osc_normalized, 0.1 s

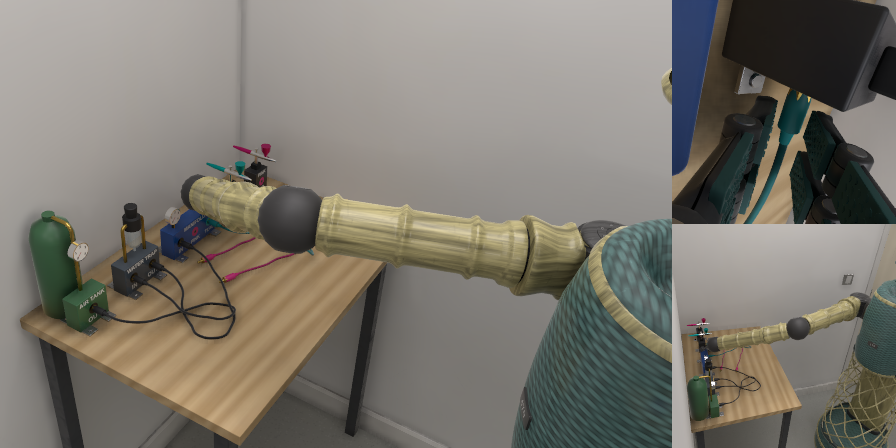R 777 -747 896, -32 -76 -56, -20 -53 83, 22. Base. Camera 479 684 1856, 4 -82 -57, -99 -11 9

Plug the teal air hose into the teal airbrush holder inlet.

[0.000, 0.000, 0.000, 0.000, 0.000, 0.000, 0.56, 0.000, 0.000, 0.000]
